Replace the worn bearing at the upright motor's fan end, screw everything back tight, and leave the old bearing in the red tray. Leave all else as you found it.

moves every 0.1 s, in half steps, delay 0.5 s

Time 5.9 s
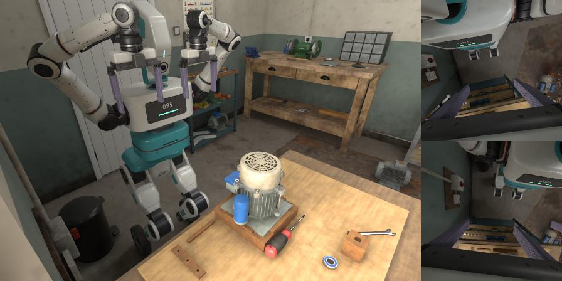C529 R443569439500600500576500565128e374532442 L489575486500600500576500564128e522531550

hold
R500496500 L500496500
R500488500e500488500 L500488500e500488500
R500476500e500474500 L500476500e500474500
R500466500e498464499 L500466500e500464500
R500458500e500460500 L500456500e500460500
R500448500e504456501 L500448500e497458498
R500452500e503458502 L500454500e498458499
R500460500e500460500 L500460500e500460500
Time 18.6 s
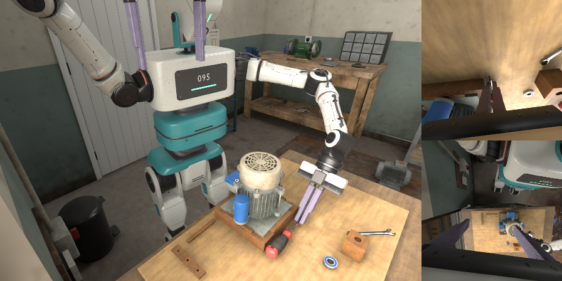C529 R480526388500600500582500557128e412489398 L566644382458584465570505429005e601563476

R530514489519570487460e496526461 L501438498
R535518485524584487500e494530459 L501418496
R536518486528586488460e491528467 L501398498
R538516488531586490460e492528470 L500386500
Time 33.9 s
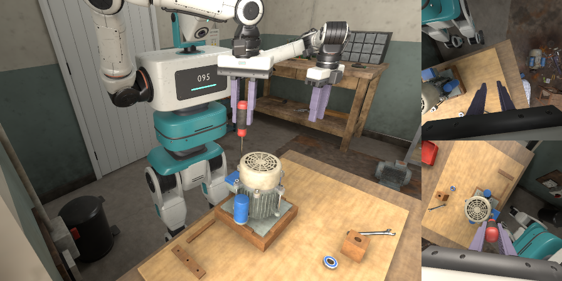C529 R522569403500600500412500547029e448488398 L589585440500600500582500557030e604533512

R503502500500398500500
R501502498501396498500
R501502498501396498500
R502502501500394500500e504530466
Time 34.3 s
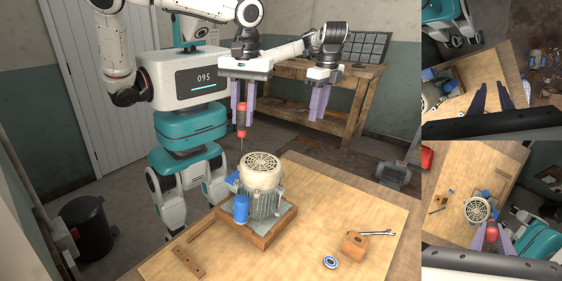C529 R522570403500600499407500536029e448489397 L589585440500600500582500557030e604533512

R502502501500394500500
R502502501500394500500
R500502500502394501500e507530473
R500502500502396501500
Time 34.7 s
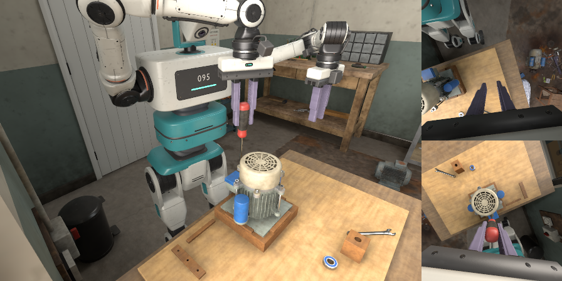C529 R522570403500600500408500460029e449496387 L589585440500600500582500557030e604533512

R500502500500396500500
R500502500500396500500e503522482
R498502499500396500500
R498502499500396500500e505524482
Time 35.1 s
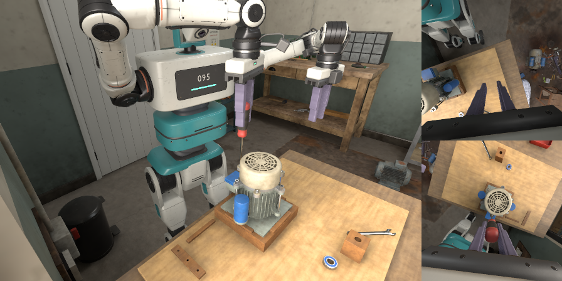C529 R522570403500600500465500406029e451502381 L589585440500600500582500557030e604533512

R498502499500396500500
R498502499500396500500
R498502499500396500500e508528486
R498504499500396500500
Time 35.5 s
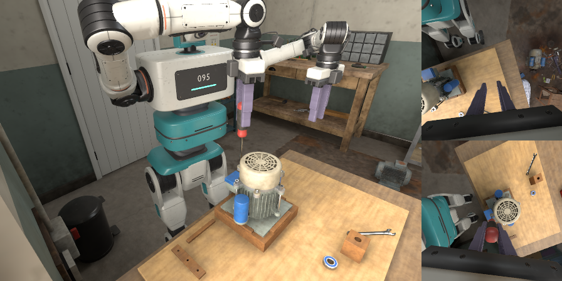C529 R522570404500600500542500409029e452507377 L589585440500600500582500557030e604533512

R498504499500396500500
R498504499500396500500
R501504498500396500500e510524490
R501504498500396500500e502508497
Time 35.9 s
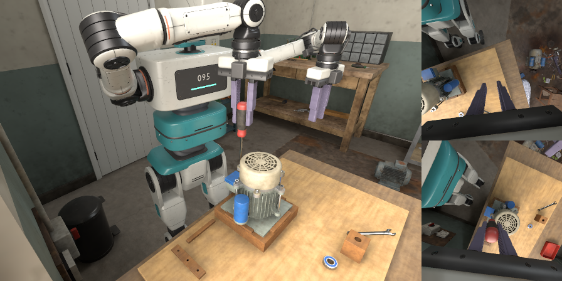C529 R522570404500600500594500466029e454513374 L589585440500600500582500557030e604533512

R501504498500396500500e498502499
R501504498500404500500e498502499
R500504500500440500500
R500504500
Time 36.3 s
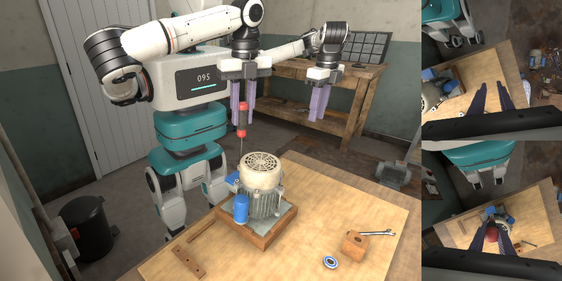C529 R521570404500600500590500544029e456519371 L589584440500600500582500557030e604533512

R500504500500496500500
hold
hold
R500496500
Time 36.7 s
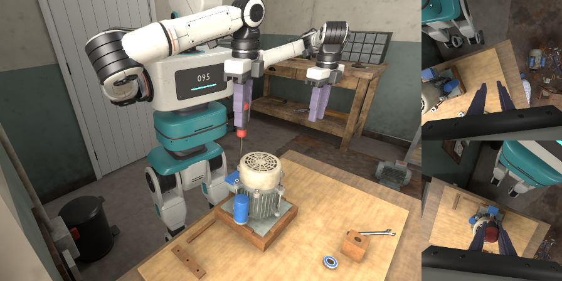C529 R521570403500600500545500589029e456520371 L589585440500600500582500557030e604533512

R500492500500508500500
R500492500500546500500
R500496503500584500500e488472511
R502498501498600499500
R502498501500602500500
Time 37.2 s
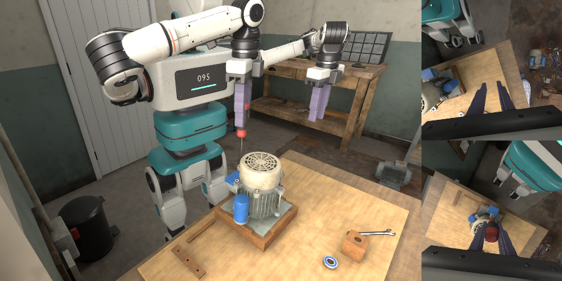C529 R521570403500600500543500590029e456520371 L589585440500600500582500557030e604533512

R502498501501604498500
R502500501501604498500e487470515
R500500500500602500500
R500498500500602500500
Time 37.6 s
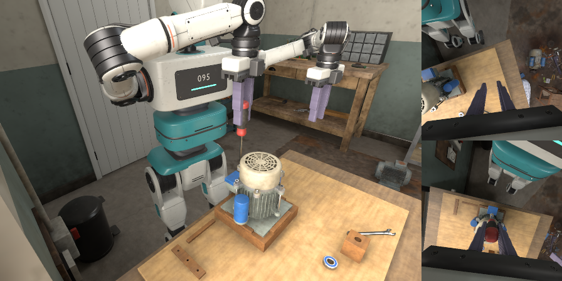C529 R521569404500600500577500563029e454515373 L589585440500600500582500557030e604533512

R503498500500604500500e491468520
R503500500500604500500
R501500498500602500500
R501500498500602500500e492470526
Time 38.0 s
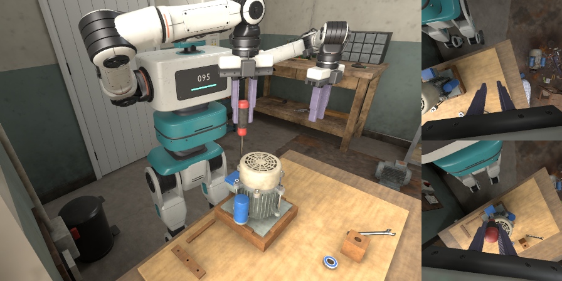C529 R522569404500600500599500489029e452509376 L589585440500600500582500557030e604533512

R501498498498604499500
R501498498498604499500
R500500500500602500500
R500500497500602500500e495470535
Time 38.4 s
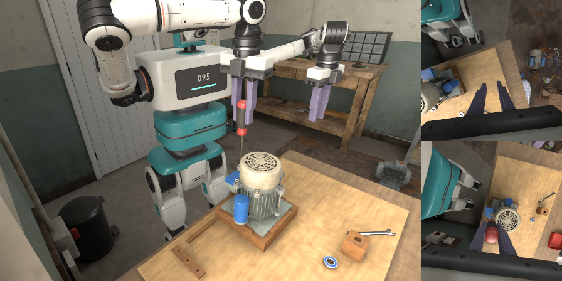C529 R522569404500600500562500422029e451503381 L589585440500600500582500557030e604533512

R500498497500604500500
R500498500500604500500
R498500499500602500500
R500500497500602500500
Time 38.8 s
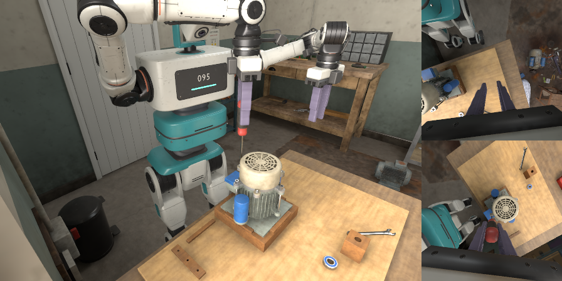C529 R522569403500600500488500401029e449496387 L589585440500600500582500557030e604533512

R498498499500604500500e498484523
R497498500500604500500e499494509
R497500500500602500500e500500500
R498502499500596500500e500504493
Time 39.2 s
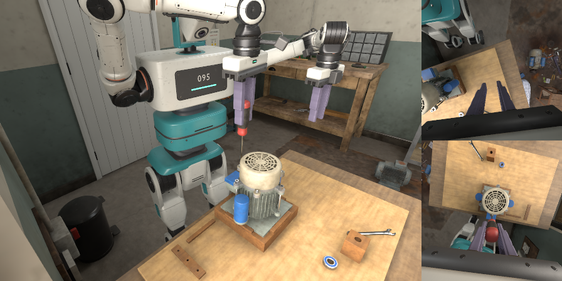C529 R522568403500600500420500439029e448490395 L589585440500600500582500557030e604533512

R500506500500560500500
R500512500e503506492
hold
R500504500500492500500
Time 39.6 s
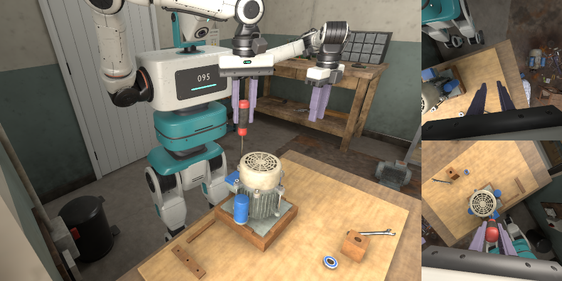C529 R522568403500600500401500514029e448488398 L589585440500600500582500557030e604533512

R500502500500456500500
R502502501500416500500
R503502500500398500500
R501502498502396501500
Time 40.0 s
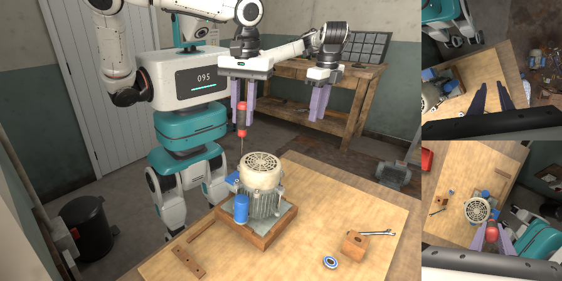C529 R522570403500600500413500548029e448489396 L589585440500600500582500557030e604533512

R501502498503396500500
R500502500501396498500e503528468
R502502501500394500500
R502502501500394500500
